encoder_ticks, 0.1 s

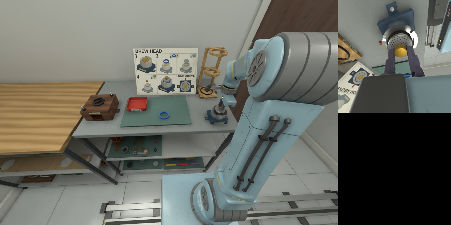R joints 2 11 -18 111 -14 69 55, 452 -117 100, 0 1 -100, -100 10 0, 24. Torso joints 349. Base. Camera 20 182 516, 68 -3 -73, -4 -100 0
2067,2178,1847,3311,1886,2830,2678,24,349,0,0,2048

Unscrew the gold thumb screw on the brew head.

2100,2172,1893,3316,1877,2824,2391,0,349,0,0,2048
